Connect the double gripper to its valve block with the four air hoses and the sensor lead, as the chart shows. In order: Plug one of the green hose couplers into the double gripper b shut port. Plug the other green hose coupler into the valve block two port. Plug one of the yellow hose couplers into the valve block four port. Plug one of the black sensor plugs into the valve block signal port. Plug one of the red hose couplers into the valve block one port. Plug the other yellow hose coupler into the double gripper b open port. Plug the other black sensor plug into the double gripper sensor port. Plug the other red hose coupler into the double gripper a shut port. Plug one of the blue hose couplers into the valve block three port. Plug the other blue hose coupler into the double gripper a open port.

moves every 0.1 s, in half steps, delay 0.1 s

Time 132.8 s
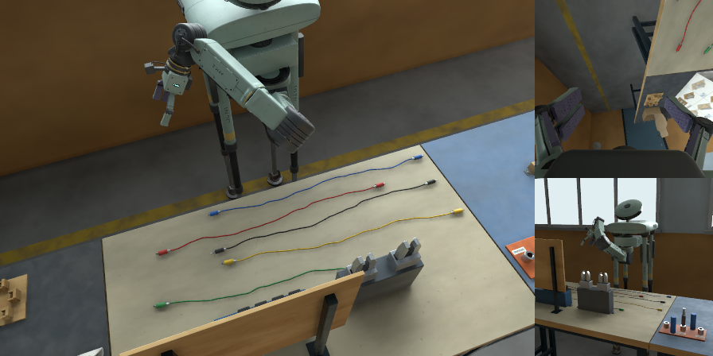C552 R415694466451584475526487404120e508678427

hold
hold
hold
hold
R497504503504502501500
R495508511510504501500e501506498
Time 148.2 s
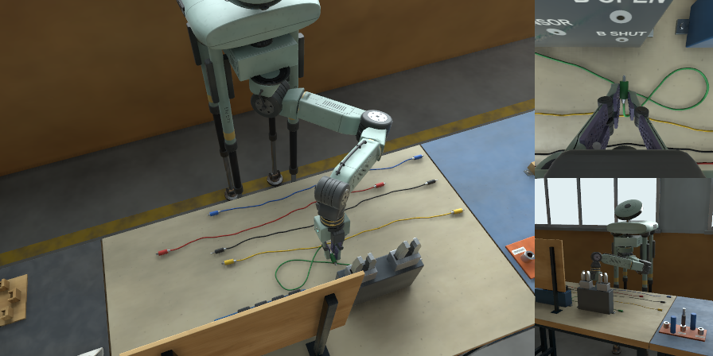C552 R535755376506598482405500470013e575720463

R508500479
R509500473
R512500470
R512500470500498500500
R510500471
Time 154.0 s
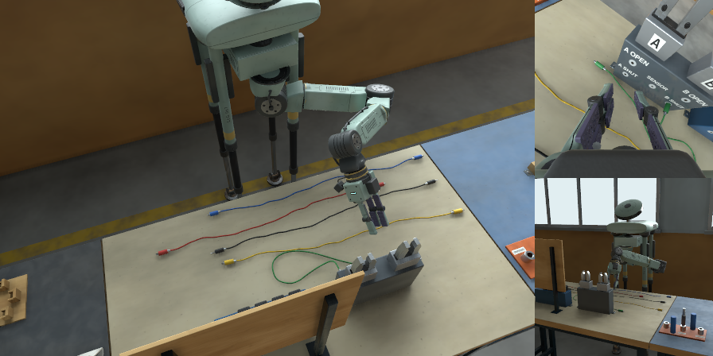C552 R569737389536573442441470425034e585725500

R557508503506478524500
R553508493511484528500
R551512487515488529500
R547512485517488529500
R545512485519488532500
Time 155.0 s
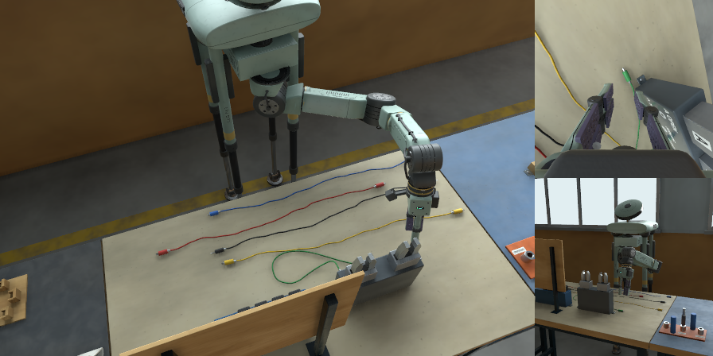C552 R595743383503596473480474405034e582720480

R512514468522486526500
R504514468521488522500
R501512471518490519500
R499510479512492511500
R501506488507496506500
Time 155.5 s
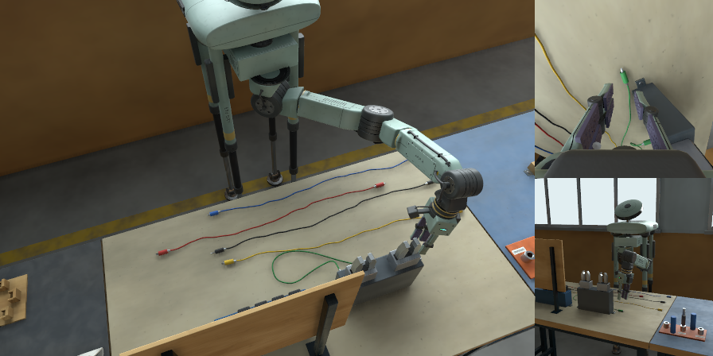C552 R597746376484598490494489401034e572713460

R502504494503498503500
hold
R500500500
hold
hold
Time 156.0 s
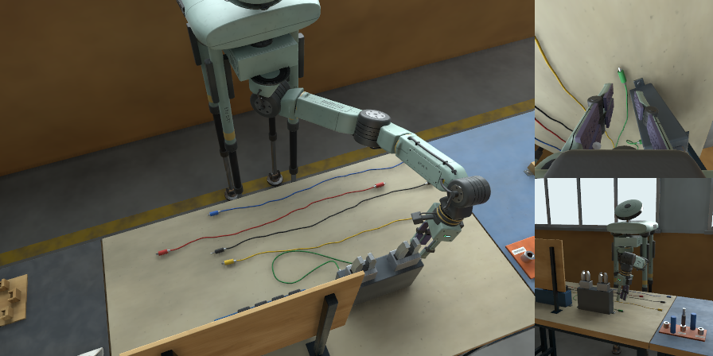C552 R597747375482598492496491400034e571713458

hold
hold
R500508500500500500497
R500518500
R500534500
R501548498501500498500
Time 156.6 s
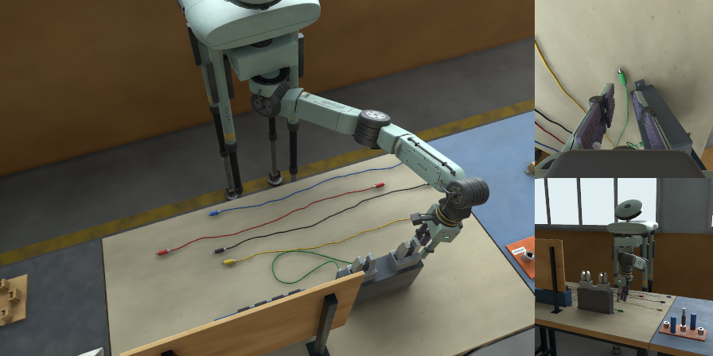C552 R597750375482598492496491400031e572715458

R501554498e508524510
R500552500
R500542500500502500500
R500534500
R501522498
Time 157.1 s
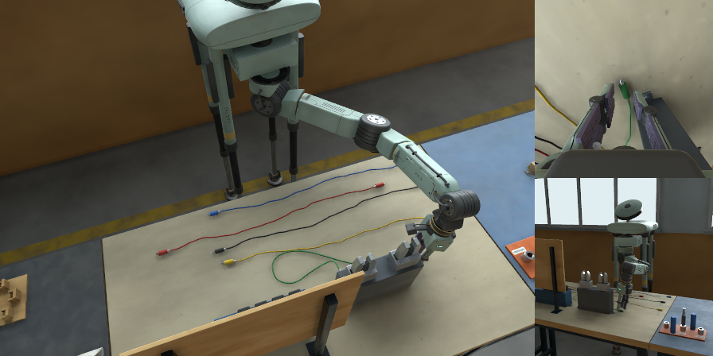C552 R597762375482598493495492400031e573721460

R500512500
R500506500
hold
R500502500500500500469
hold
hold
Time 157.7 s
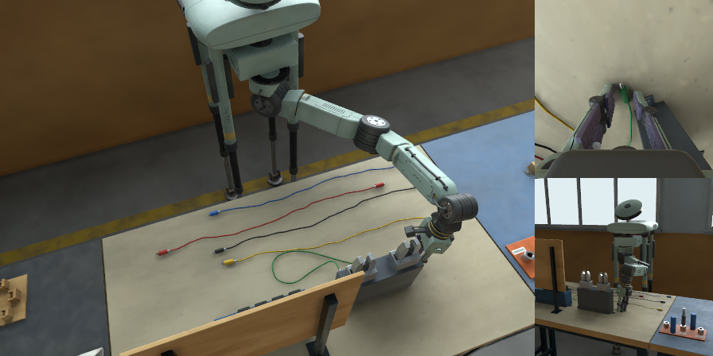C552 R597764375483598493495492400029e573722460

hold
hold
hold
hold
hold
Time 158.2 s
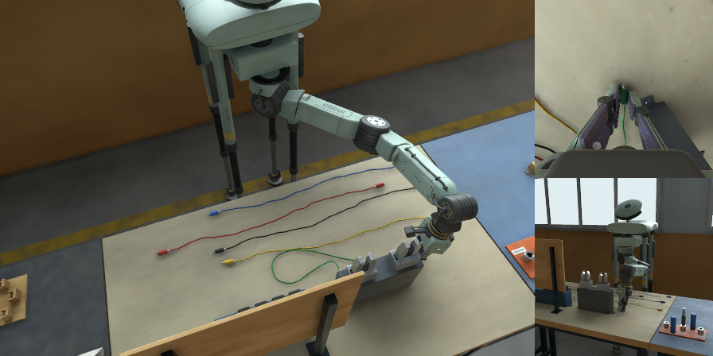C552 R597764375483598493495492400013e573722460

hold
hold
R498496508
R495492517
R490492530
R486492544
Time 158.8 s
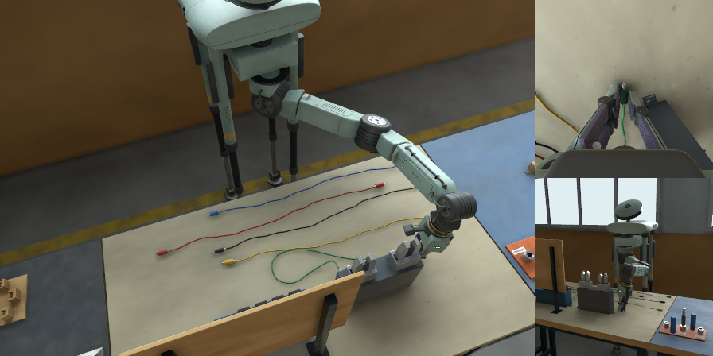C552 R597763377483598493495492400013e575724465

R485498550
R485502548
R488506536e514510541
R492508523501500502521e510494532
Re505492514
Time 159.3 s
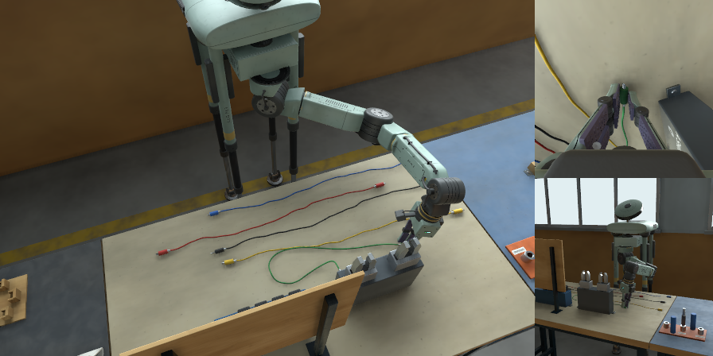C552 R593763388483598492495491401013e580727477

hold
R500500500500500500500
hold
hold
hold
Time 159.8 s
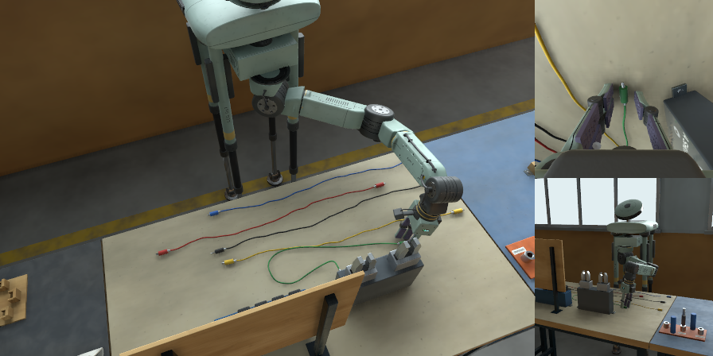C552 R593764388483598493495492400034e580727477

hold
R500498500
R500492500
R500482500501500498500
R498468499502500492500e501470502
R494458498502500484500e505448505
R492456500505498474500e502446507
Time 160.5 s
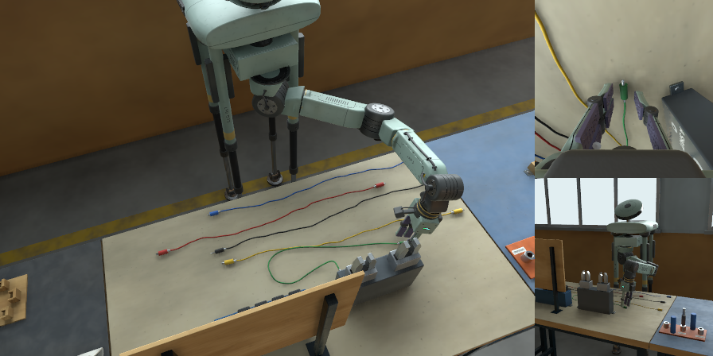C552 R593759388486599493495492400034e581721477

R489456501507498467500e499448502
R488460499507498465500e496444499
R488464499506498469500e494434500
R492472500505500474500
R496482501502500484500
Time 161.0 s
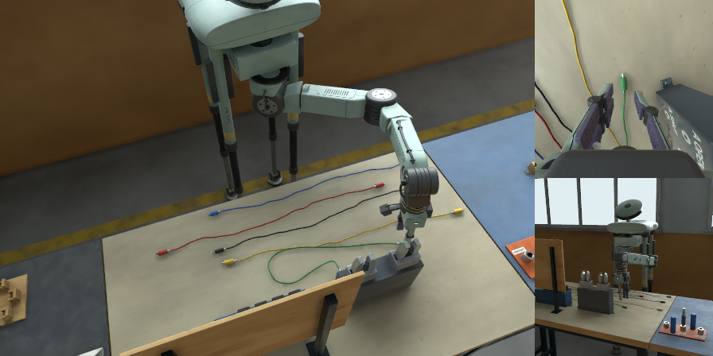C552 R590750388512599498495498400034e580709478

R498492499
R500498500501500498500
hold
hold
hold
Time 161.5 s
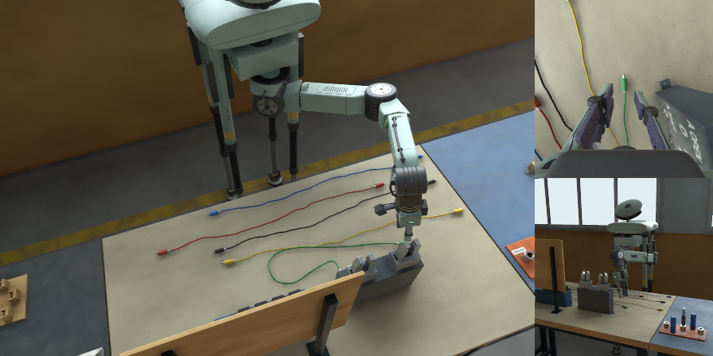C552 R589747388520598499495500400034e580706477

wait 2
R500508500500498500500
R498518499500496500500
R499534498500494500500
R499548498500494500500
R499556498499492502500
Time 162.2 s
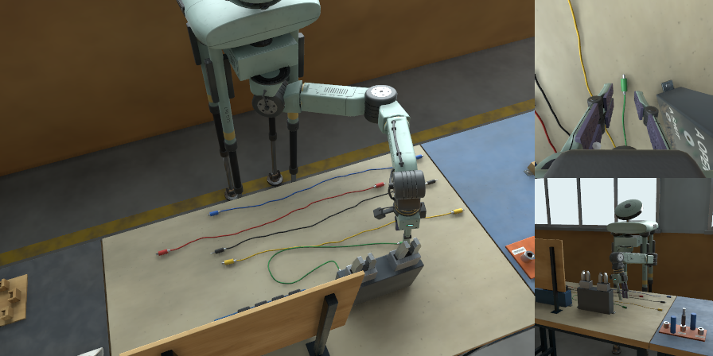C552 R589754388520598500499500400034e580709477

R499552498499492502500e502520501
R500544500
R500532500
R500522500
R500512500
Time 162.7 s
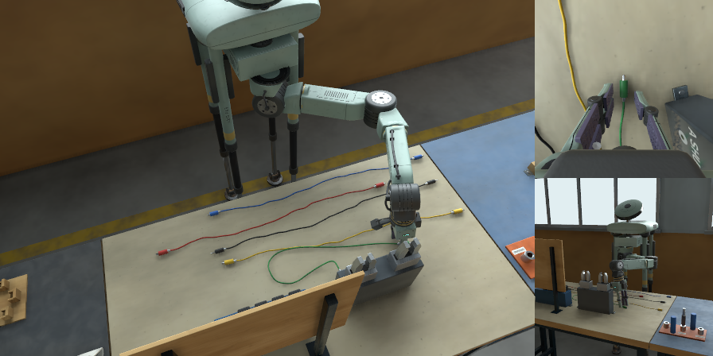C552 R589764388519598500502500400034e581714477

R500506500
R500504500500500500466
hold
hold
hold
hold
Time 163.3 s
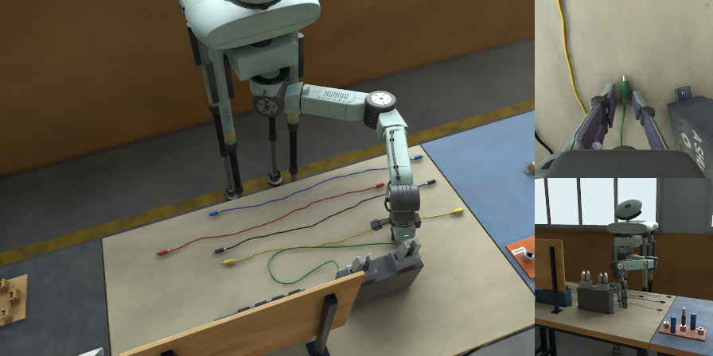C552 R589764388519598501502500400019e581714477

hold
hold
hold
hold
hold
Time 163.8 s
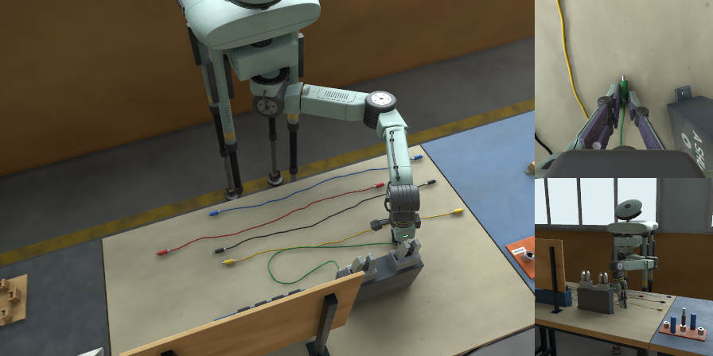C552 R589764388519598501502500400013e581714477

R501494498
R498486499
R496470499498500499500
R490460499494504498500
R478454498490510497500
R464454497485514496500
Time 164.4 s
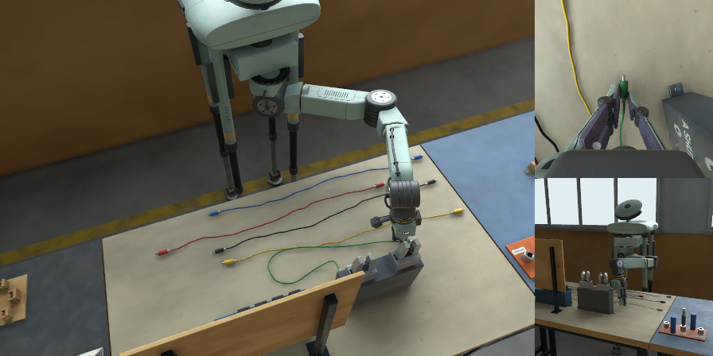C552 R588758388520598497500497400013e581712479

R452458494477518492500e509488536
R444464494473522491500e511494544
R437466494470524488500e511498546
R437468494470524488500
R438468492471524486500
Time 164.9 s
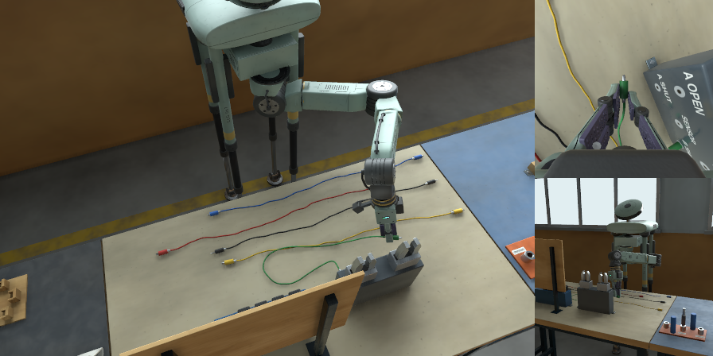C552 R574748386525593472481476405013e583710489

R438466492472522487500
R438466492473522485500e504500524
R436468492473522485500
R429474488477524484500
R420480483485528486500e498498485
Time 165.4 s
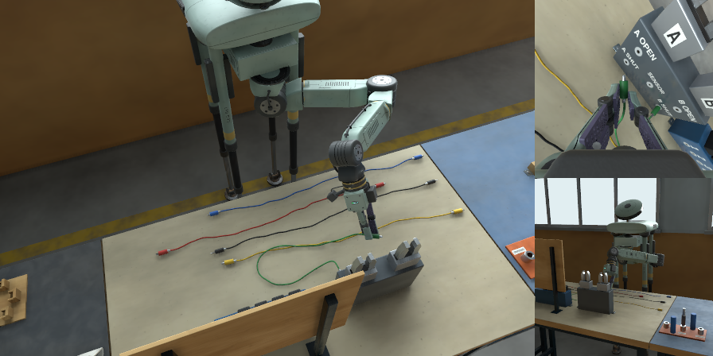C552 R557739384529578445458458419013e584711494

R407488476493530488500e495490465
R402494470499532489500e489488447
R395498466501534490500e485486438
R393500466504536491500e480482433
R401506468509534490500e475480429
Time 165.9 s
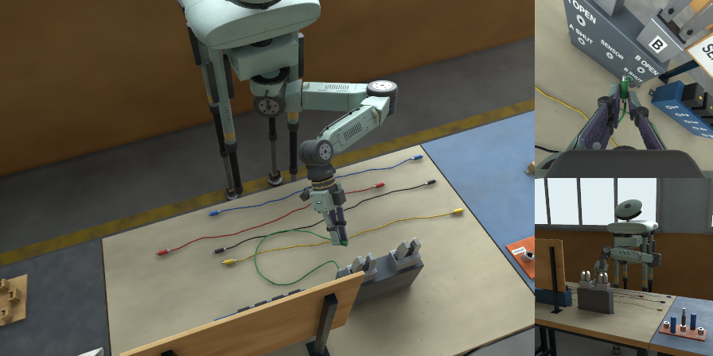C552 R532737377520573435433461437013e581708480

R411510470515530489500e468478423
R422516475523524492500e463476422
R429518477529522493500e455474420
R433520478531520494500e454478424
R435522479533520492500e448482422
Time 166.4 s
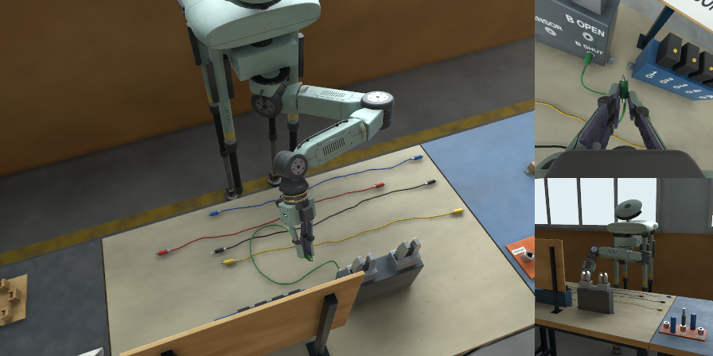C552 R511740370511583446417478449013e571701460

R437522479533520494500e442488423
R437524479535522495500e441496427
R441522480532522496500e439500432
R442522478530520497500e438504436
R454524471523516500500e442510444
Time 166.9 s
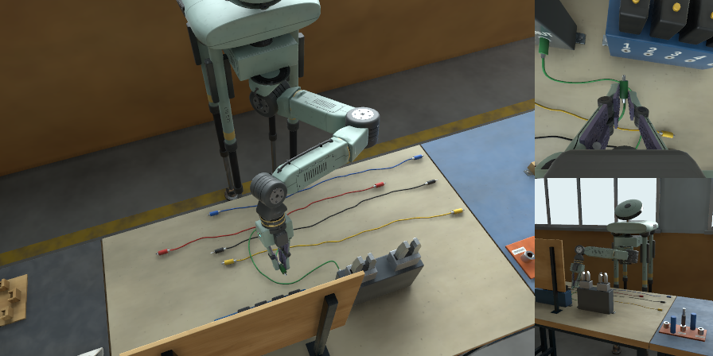C552 R494746365508595471408496462013e555700441

R472526466516512500500e453514457
R491526464510508501500e468516471
R501524465504504499500e476514479
R506518470e487510488
R503510480500500500500
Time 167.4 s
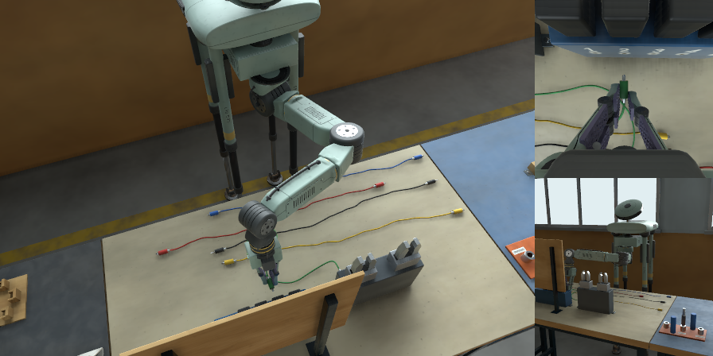C552 R490753356506598483405501469013e546704433

hold
R501502498
hold
hold
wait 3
R503500495
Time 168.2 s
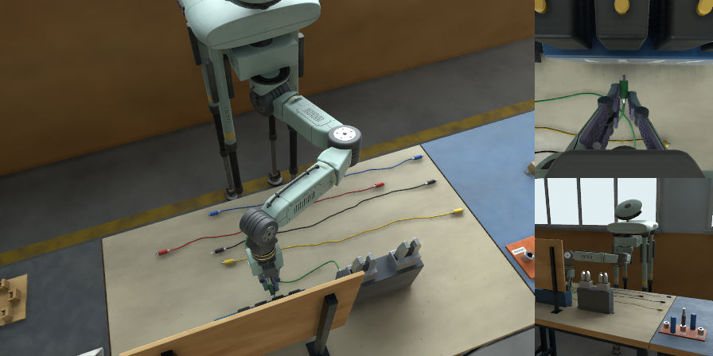C552 R490754354506598482405500469013e546704433

R505498489500502500500
R508498484
R508500479
R507500481
R505500483
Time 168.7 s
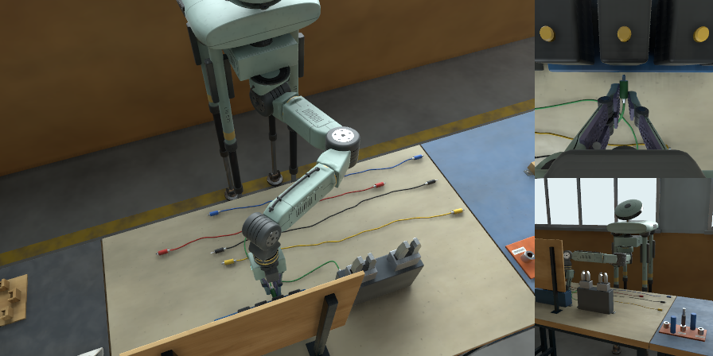C552 R492754350506598483405500470013e544705431

R506500485
R506500485
R506500485
R505500483498500499500
R505500481
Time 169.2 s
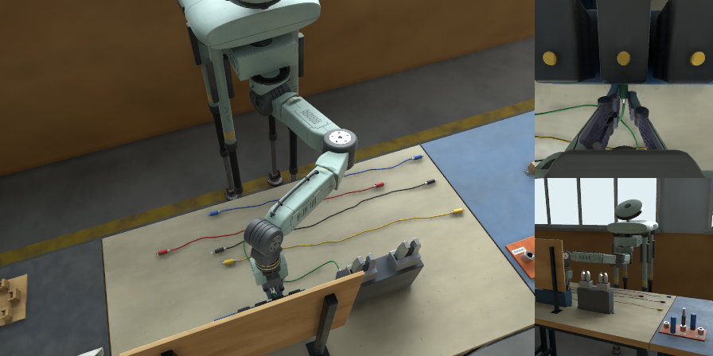C552 R492754348505599484404501470013e542705430

R508500479
hold
R506500483
R503500490
R501500498
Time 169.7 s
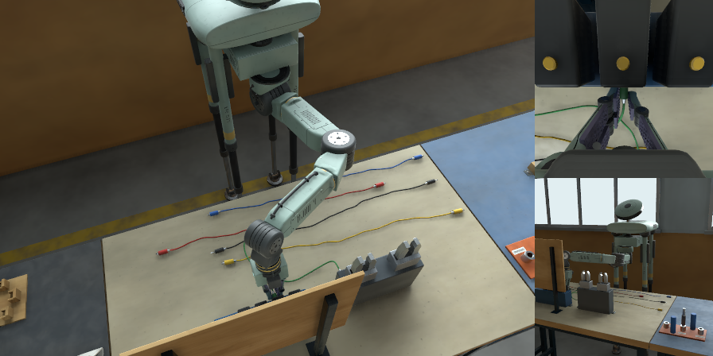C552 R493754348505599484405501470013e541705430

Re510492509
R501500498
hold
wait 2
R500500500
R499500504
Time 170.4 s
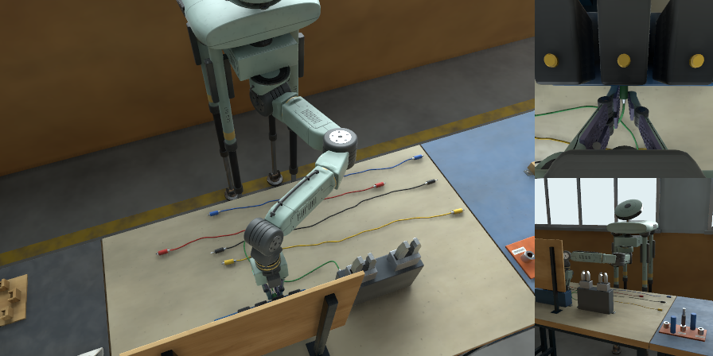C552 R493754348506598483405500470013e542704430

hold
hold
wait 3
R499500504500500500510
R499500502500500500509
hold
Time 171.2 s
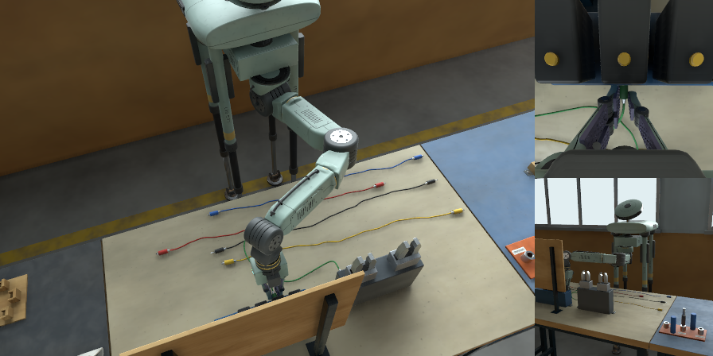C552 R492754348506598482405500470017e543704431

hold
hold
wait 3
R499494504
R497486510500500500512
R496474515
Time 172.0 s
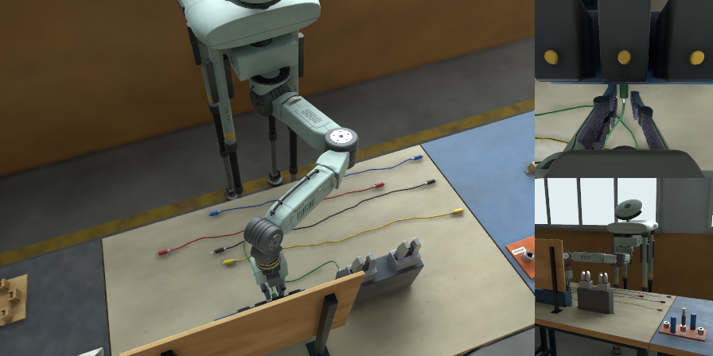C552 R492753348506598482405500470022e543704431

R492464521500502500500
R487460526498508499500
R485464527494516498500
R484478523492522500500
R482486520488528499500e522492518
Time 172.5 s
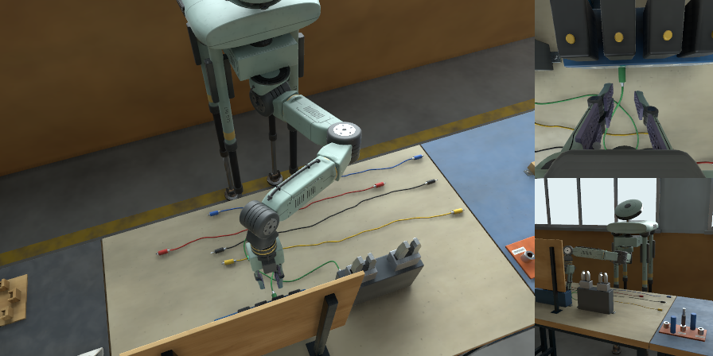C552 R489744354505598478403500478034e547701434

R481494518486534496500e522494518
R479496517485536494500
R479498515485534496500
R479498515483534494500
R479498515483534494500
